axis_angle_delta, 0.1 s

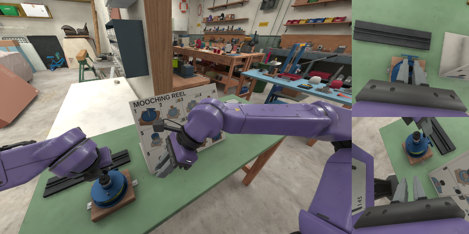R 333 -28 162, -1 58 -81, 100 1 0, 18. L 418 167 114, 41 9 -91, 22 -98 0, 15. Base. Camera 135 -22 495, 79 -20 -58, -25 -97 0

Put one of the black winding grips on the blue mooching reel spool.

left position: 0.0 0.0 -1.0; gripper: 0.0
base: 0.0 0.0 0.0
